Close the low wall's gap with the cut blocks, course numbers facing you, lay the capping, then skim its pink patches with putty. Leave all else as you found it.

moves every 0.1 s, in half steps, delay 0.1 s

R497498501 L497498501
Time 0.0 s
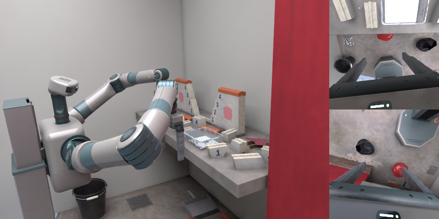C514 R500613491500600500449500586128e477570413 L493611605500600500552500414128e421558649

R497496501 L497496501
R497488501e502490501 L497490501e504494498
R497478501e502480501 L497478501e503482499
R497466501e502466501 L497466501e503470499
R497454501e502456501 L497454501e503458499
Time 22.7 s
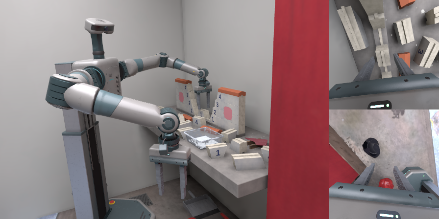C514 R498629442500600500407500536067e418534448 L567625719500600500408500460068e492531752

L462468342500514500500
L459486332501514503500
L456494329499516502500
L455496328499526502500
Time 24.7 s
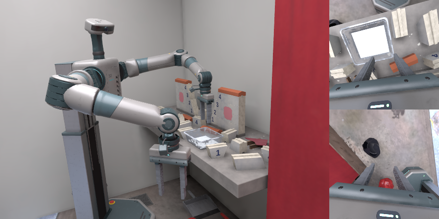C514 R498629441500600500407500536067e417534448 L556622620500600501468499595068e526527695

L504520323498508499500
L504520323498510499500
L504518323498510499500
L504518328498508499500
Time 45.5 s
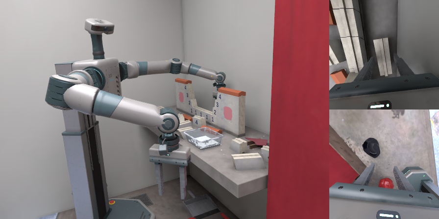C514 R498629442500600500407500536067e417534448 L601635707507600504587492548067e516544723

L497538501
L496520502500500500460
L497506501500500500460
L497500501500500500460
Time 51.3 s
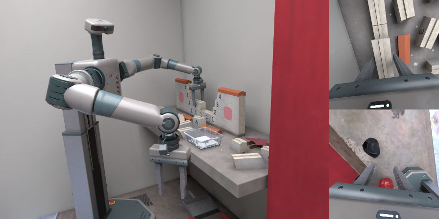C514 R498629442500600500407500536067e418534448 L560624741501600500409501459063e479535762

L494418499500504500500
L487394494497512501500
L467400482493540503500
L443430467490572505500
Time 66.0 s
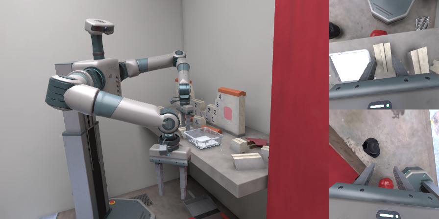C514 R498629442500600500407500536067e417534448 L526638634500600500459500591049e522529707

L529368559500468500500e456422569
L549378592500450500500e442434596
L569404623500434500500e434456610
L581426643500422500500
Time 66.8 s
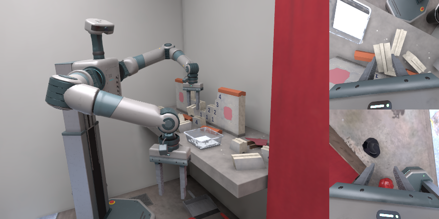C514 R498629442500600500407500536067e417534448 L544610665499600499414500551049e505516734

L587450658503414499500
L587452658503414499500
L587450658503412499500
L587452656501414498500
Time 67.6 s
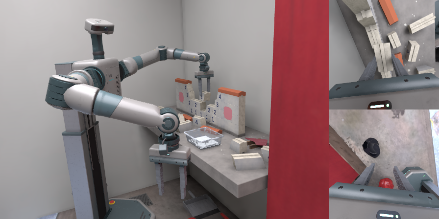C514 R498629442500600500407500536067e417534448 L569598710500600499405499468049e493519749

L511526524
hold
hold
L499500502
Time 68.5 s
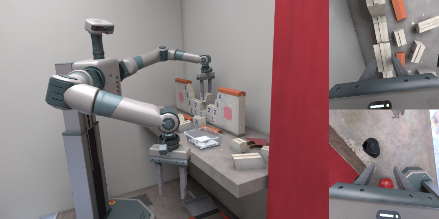C514 R498629442500600500407500536067e417534448 L572603715500600500408500460049e494520748

L494584501
L496586502
L495578504
L495558504498500499500
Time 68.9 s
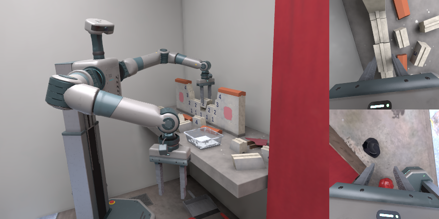C514 R498629442500600500407500536067e417534448 L571615715500600500408500460049e495525748

L495540504
L496524502
L497512501500500500515
hold
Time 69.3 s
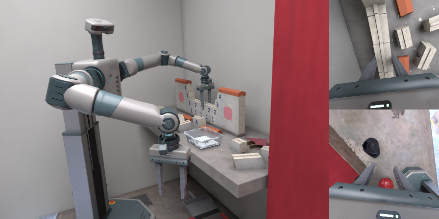C514 R498629442500600500407500536067e417534448 L571621715500600499408500460049e496528749

hold
hold
hold
L499496502
L499492502
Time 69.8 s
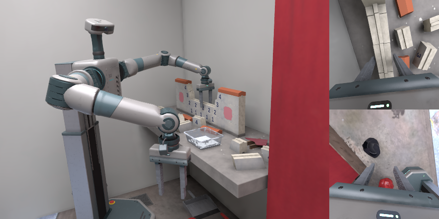C514 R498629442500600500407500536067e417534448 L571622715500600499408500460064e496529748

L499478502
L497456501500500500504e499480497
L487422499500502500500e487466506
L469400497500504500500e473458516
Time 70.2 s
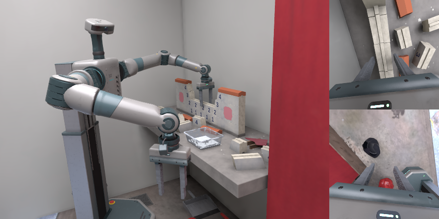C514 R498629442500600500407500536067e417534448 L571619715500600499408500460068e496528748

L434416492500512500500
L399452488500520500500
L367502483500526500500e423528567
L347538480500530500500
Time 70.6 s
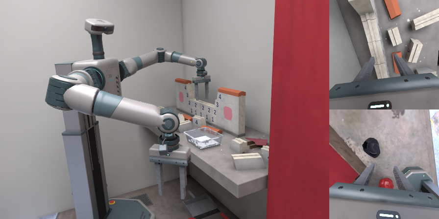C514 R498629442500600500407500536067e417534448 L561607714501600499406500466068e489523753

L337562478500532500500
L335570477500534500500
L342576477499532502500
L357578479499530502500
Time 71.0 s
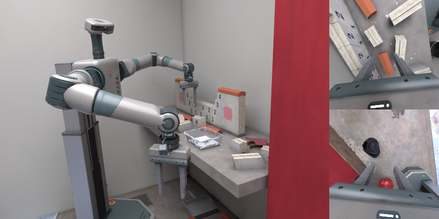C514 R498629442500600500407500536067e418534448 L538616710501600500402501482068e475530764

L394574485
L434566492499512502500
L467546496499506502500
hold
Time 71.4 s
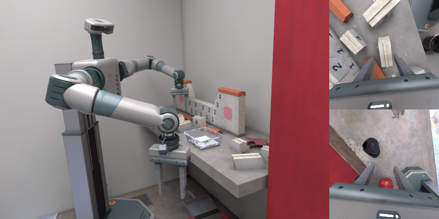C514 R498629442500600500407500536067e418534448 L522627708501600500400501493068e467537769

hold
hold
hold
hold
L500512500
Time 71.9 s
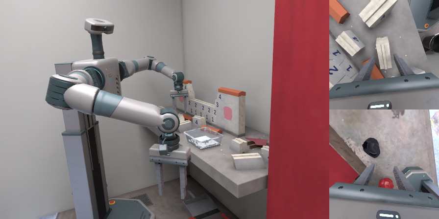C514 R498629442500600500407500536067e418534448 L521629707500600500400500494068e467537769

L500528500
L499552502
Re504500500 L497568501502500501500e521526489
L497568501
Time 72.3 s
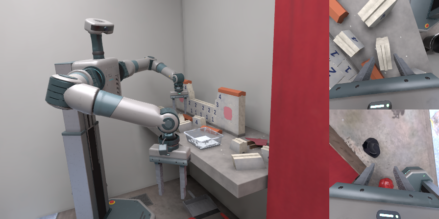C514 R498629442500600500407500536067e418534448 L521633707500600500400500494068e468538768

L497558501
L499536502
L499518502498500499460
L499506502498500499460
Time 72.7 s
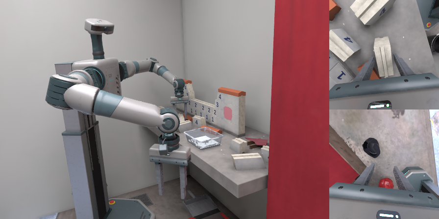C514 R498629442500600500407500536067e418534448 L521642708499600500400499494068e471542767

L497500501498500499460
L500500500500500500490
L498500499500500500490
L498500499500500500490
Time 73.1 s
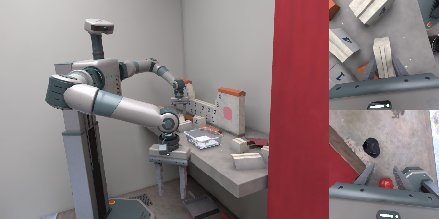C514 R498629442500600500407500536067e418534448 L521643708500600500400500494049e471542767

L497496501
L497480501
L499456502
L503412502500506500500
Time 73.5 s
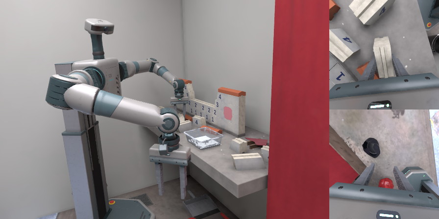C514 R498629442500600500407500536067e418534448 L521642708499600500400499494049e471542767

L508374505500518500500
L523350512500546500500
L539346520500576500500
L554364527500604500500e509468494
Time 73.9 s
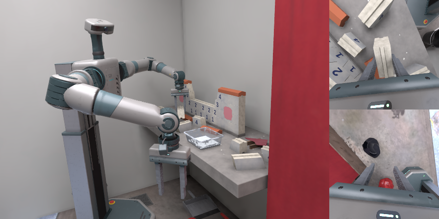C514 R498629442500600500407500536067e418534448 L523625708500600500400500506049e467539769

L565388531500620500500e518468490
L571412533500630500500e525470487
L573430534500634500500e528474485
L573442534499636497500e533478481
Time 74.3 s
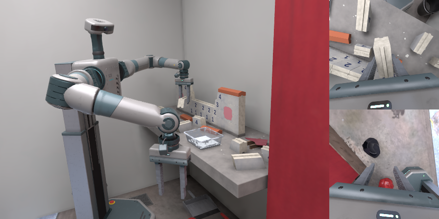C514 R498629442500600500407500536067e418534448 L533608713499600500422499563049e468535768

L572450536499636497500e534476479
L573452534498636499500
L572454536500636500500
L573454534501636498500
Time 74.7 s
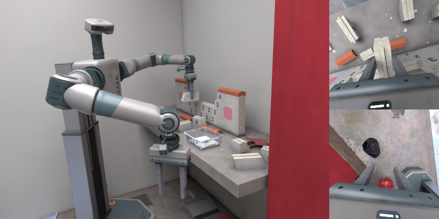C514 R498629442500600500407500536067e418534448 L544600718499600500482500598049e473531766

L573456534501636498500
L573456534499636497500
L572456536500636500500e545476467
L567458532500628500500
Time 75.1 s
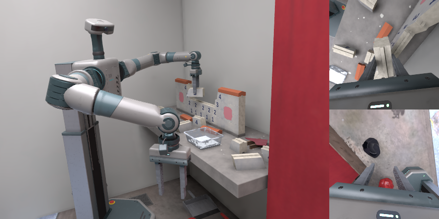C514 R498629442500600500407500536067e418534448 L556594724500600500551500586049e479529762

L556464528501608498500
L541472521501582498500
L523482512
hold
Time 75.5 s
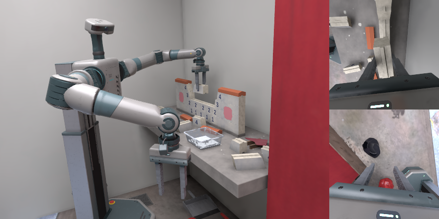C514 R498629442500600500407500536067e418534448 L564589728500600500589500546049e484526758

L502494504500510500500
hold
L498496499
hold
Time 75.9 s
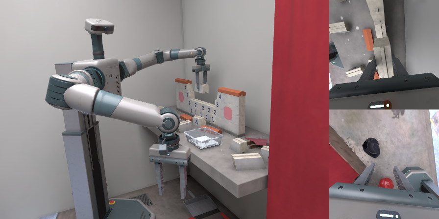C514 R498629442500600500407500536067e417534448 L565588729500600500592500540049e485526757

R497498498 L497504498
R493500493500502500500 L497520498
R491500492 L496544495499500497500
L498570496
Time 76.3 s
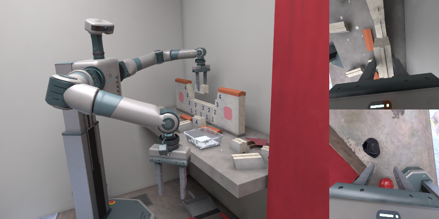C514 R498629441500600500407500536067e417534448 L565590728500600500592500540049e485526757

R495500497501502498500 L497584498
L497584501
L497572501
L497554501
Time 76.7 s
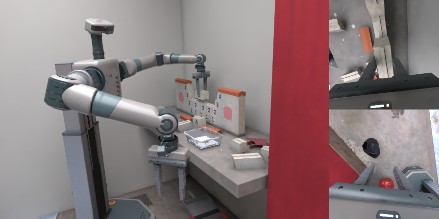C514 R497629441500600500407500537067e416534448 L565602728500600500592500540049e485530758

L496534500
L497518501
L497508501500498500515
hold
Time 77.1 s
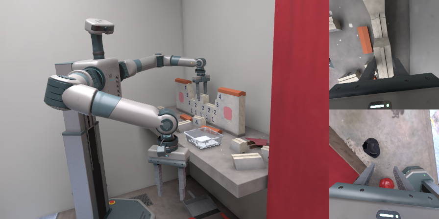C514 R497629441500600500407500537067e416534448 L565608728501600500592499540052e485533758

hold
hold
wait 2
L497488501
L497472501e502484497
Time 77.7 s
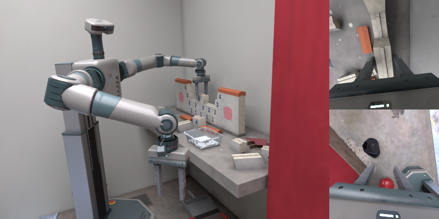C514 R497629440500600500407500537067e416534448 L565609728500600500591500541064e485533758

L496442495500500500504
L492408486500498500500
L487396461500492500500
L474414425500482500500
